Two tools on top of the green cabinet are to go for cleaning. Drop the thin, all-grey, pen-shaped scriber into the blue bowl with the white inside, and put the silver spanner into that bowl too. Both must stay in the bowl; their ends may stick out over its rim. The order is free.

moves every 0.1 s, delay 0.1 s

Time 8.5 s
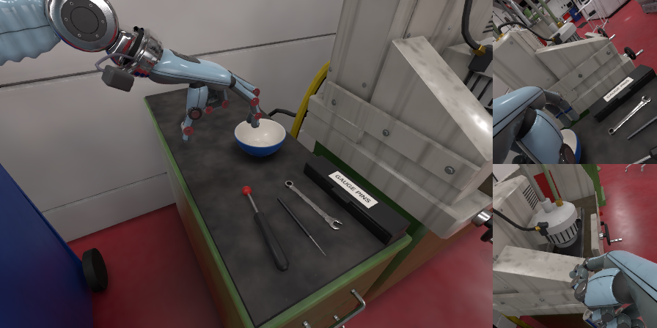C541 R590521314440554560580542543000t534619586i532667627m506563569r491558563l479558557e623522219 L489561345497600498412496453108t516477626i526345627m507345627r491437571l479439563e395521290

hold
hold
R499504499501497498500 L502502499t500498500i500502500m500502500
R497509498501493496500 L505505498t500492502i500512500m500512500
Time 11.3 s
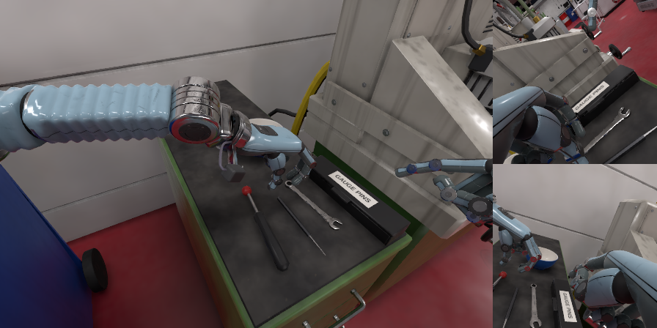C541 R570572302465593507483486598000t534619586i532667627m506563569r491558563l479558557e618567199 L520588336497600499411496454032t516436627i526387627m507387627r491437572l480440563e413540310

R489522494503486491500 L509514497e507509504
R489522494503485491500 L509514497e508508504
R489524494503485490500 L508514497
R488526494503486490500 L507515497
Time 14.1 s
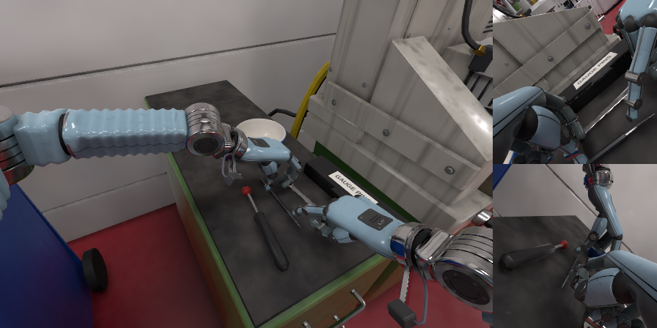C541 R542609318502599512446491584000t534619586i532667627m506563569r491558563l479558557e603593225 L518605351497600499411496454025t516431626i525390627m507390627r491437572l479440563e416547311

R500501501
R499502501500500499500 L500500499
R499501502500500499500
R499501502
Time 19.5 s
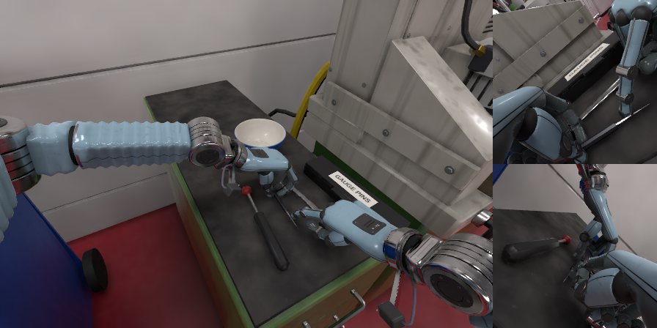C541 R542613319502599513447491584000t534619586i532667627m506563569r491558563l479558557e602595224 L518612351497600499410497456004t516423626i525402627m506402627r491438567l480439558e416551311

Lr500500496l500500497
hold
R500501499 Lr500500496l500500497
R500497499i500497502
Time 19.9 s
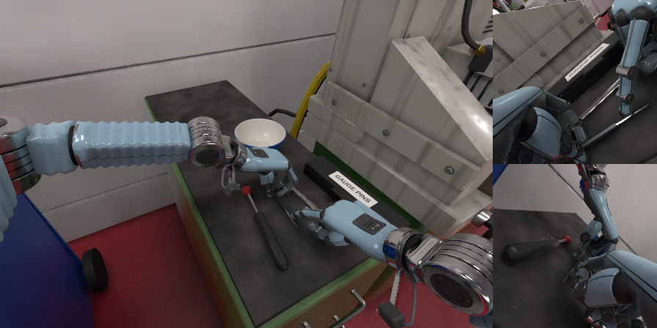C541 R542613319502599513447491584000t534619586i532667627m506563569r491558563l479558557e602595224 L518612351497600499410497456004t516423626i525402627m506402627r491438562l479439555e416551311

R501494497 Lr499499497l501499497
R504491493i500499500 L500499500
R507489487i500502499 L499496500
R512486481 L499488503499499498500r499498499l500499499
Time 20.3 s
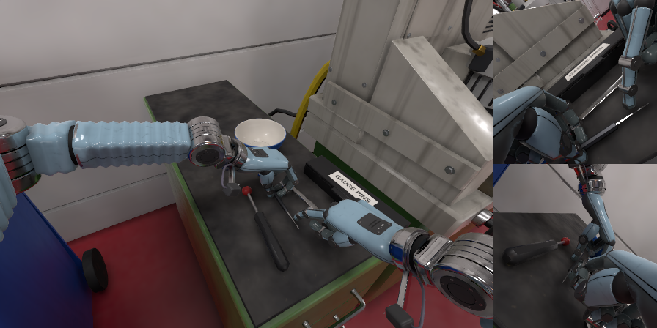C541 R543610316503599512447491584000t534619586i532664628m506563569r491558563l479558557e603593223 L518612351497600498410496456004t516423626i526402627m506402627r491438559l479438552e416550311

R517483477i500502499 L500478506498498497500
R521482477 L499466511496498495500
R524482478 L498458515495497493500
R526482479 L497458520494495490500
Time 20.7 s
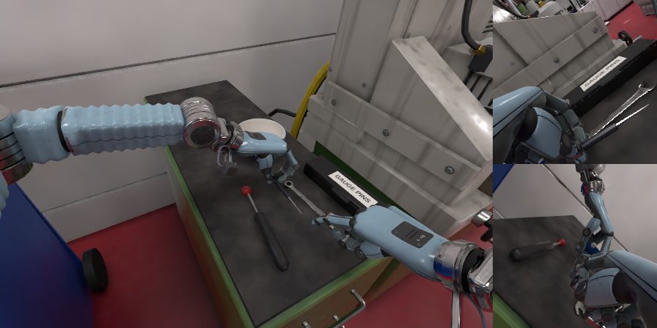C541 R551603307503599512447491584000t534619586i532667627m506563569r491558563l479558557e609586214 L518601355503600494412500453004t516423626i526402627m506402627r490436558l478437551e415546311

R527482480 L496462524492494488500
R527483481e509475470 L496469526491494487500
R526483481 L496476527491493487500
R527483481 L495482527491493487500
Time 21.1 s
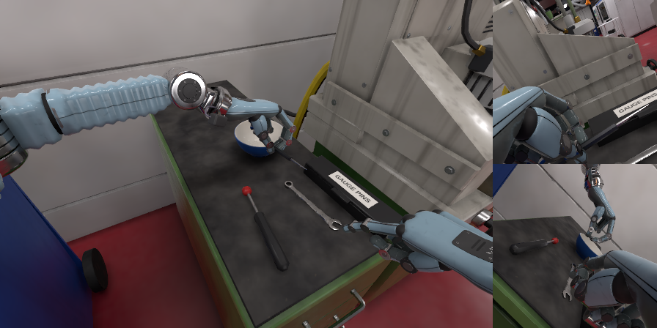C541 R562595298503599512447491584000t534619586i532667627m506563569r491558563l479558557e615575200 L517585365522596483417509445004t516423626i526402627m506402627r490436558l478437551e414544311

R526483482 L495486527491493487500
R520487486 L496492526491493487500
R514492491 L496495527492493487500
R507496496 L496498527492493487500
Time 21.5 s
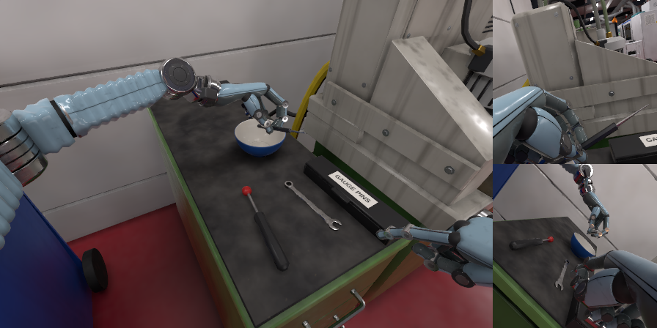C541 R572589291503599512447491584000t534619586i532667627m506563569r491558563l479558557e615567188 L517579376542586473425516436004t516423626i526402627m506402627r490436558l478437551e417550312

R502498499 L496501526491493487500
L496503526491493487500e515516503
L496503525492493488500e516514504
L497503519494494491500e513511503
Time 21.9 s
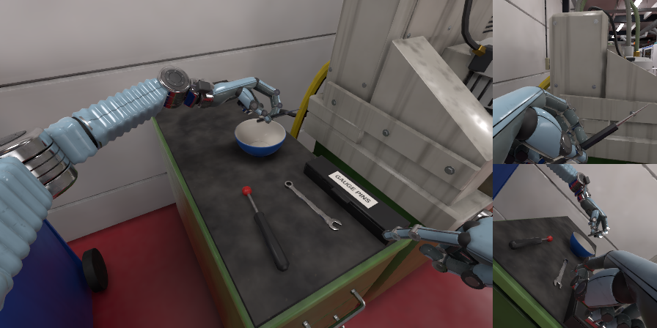C541 R573588290503599512447491584000t534619586i532667627m506563569r491558563l479558557e615567187 L516579388561572467436520426004t516423626i526402627m506402627r490436558l478437551e423558313

L498503512496496494500e509508502
L499500506498498497500i499506498r500499499e504504501
Le501501500
hold
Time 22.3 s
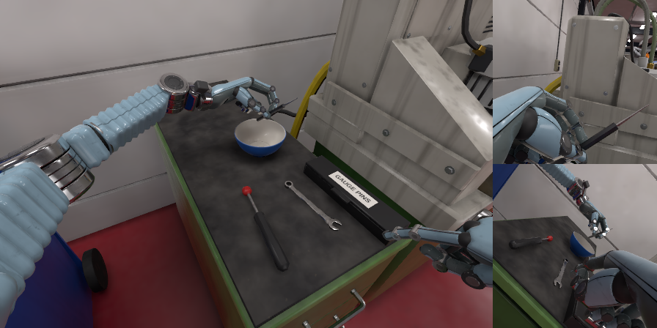C541 R573588290503599512447491584000t534619586i532667627m506563569r491558563l479558557e615566187 L516579393568565465441521422004t516423626i526402627m506402627r490436558l478437551e428561314

hold
L500505500
L499511501500501501500
L499517501500503503500
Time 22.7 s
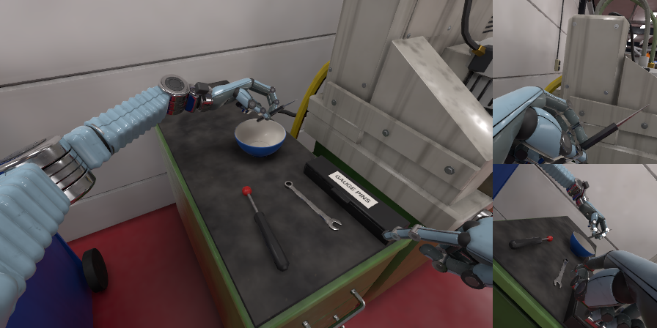C541 R573588290503599512447491584000t534619586i532667627m506563569r491558563l479558557e615566187 L516581393568565466441520422004t516423626i526402627m506402627r490436558l478437551e428562314

L500520501500504504500
L500522501501504506500
L501523500502504508500
L502521500504504509500
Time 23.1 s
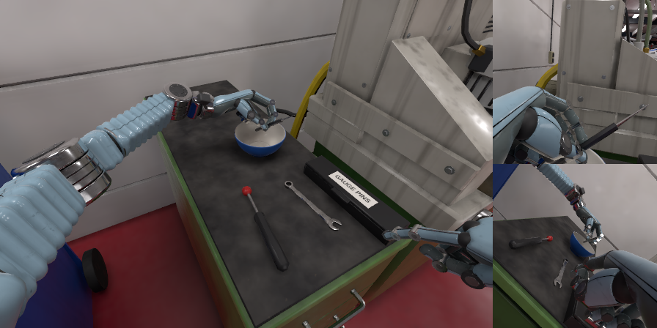C541 R573588290503599512447491584000t534619586i532667627m506563569r491558563l479558557e615566187 L515591393561570463435517426004t516423626i526402627m506402627r490436558l478437551e433564315

L503519500505503510500
L502518498506502510500
L502515498507502509500
L501510498506501507500
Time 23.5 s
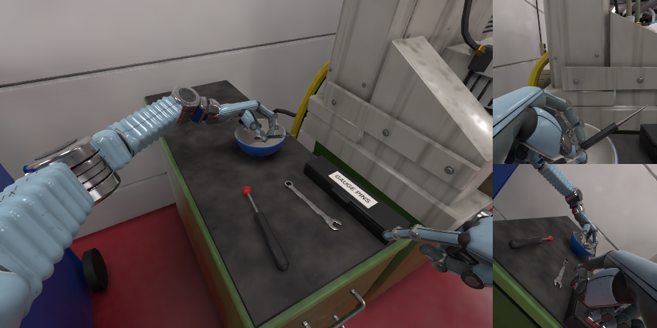C541 R573588290503599512447491584000t534619586i532667627m506563569r491558563l479558557e615566187 L516600393548581466430513430004t516423626i526402627m506402627r490436558l478437551e436563316

L502505498504500504500t501493497i499505498m500505498e495497500
L500503499502500502500t500498499i500502499m500502499
Lt500501500i500499500m500499500
Lt500503500i500496500m500497500
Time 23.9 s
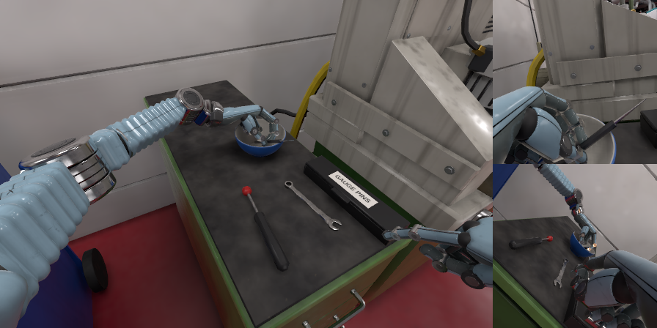C541 R573588291503599512447491584000t534619586i532667627m506563569r491558563l479558557e615566187 L516603393543585470428512431005t516424626i526402627m507402627r490436558l478437551e435563316

Lt500504502i500494501m500495500
Lt500509499i500488501m500489500r500499504l501502504
Lt500505500i500492500m500492500r500501505l501501504
Lt501499500r500501509l501500506
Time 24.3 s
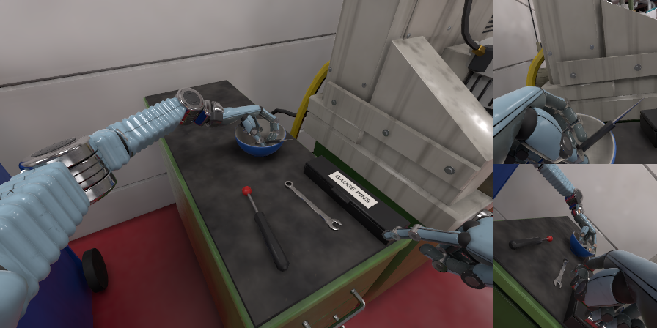C541 R573588291503599512447491584000t534619586i532667627m506563569r491558563l479558557e615566187 L516603393543585470428512431020t516430627i526393628m507393627r490436560l478438553e435563316

Lt500499501r500501504l501500503
Lt500500501r500500503l502502505
Lt500498499r500500503l501501504
Lt500500499l501501504
